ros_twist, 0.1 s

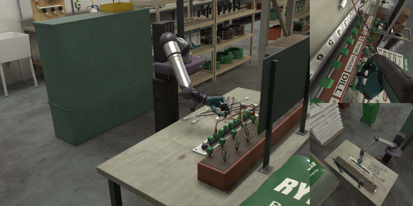R 632 -369 126, 86 -29 -42, 32 95 2, 1, tips 18 35 106, 19 57 108, 6 45 63, -10 43 56, -22 42 51. Base. Camera 1400 -1743 845, -63 68 -38, 75 66 -6

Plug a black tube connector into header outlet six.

twist: {linear: {x: 0.002, y: 0.000, z: -0.057}, angular: {x: 0.00, y: 0.00, z: 0.00}}
gripper: {position: 0.000}
thumb: {thumb_x: 0.000, thumb_y: 0.000, thumb_z: 0.000}
index: {index_x: 0.000, index_y: 0.000, index_z: 0.000}
middle: {middle_x: 0.000, middle_y: 0.000, middle_z: 0.000}
ring: {ring_x: 0.000, ring_y: 0.000, ring_z: 0.000}
little: {little_x: 0.000, little_y: 0.000, little_z: 0.000}
cmd_vel: {linear: {x: 0.000, y: 0.000}, angular: {z: 0.00}}
